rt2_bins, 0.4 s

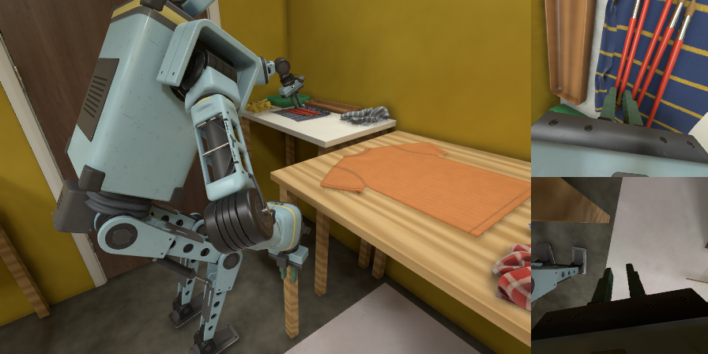R 195 -367 462, 1 0 -100, 34 -94 0, 24. L 755 151 825, 39 -11 -91, -91 10 -40, 13. Base. Camera -227 -842 1127, 54 72 -44, 78 -62 -6

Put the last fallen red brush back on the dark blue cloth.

0 128 128 128 128 128 128 199 127 128 130 128 128 128 224 128 128 128
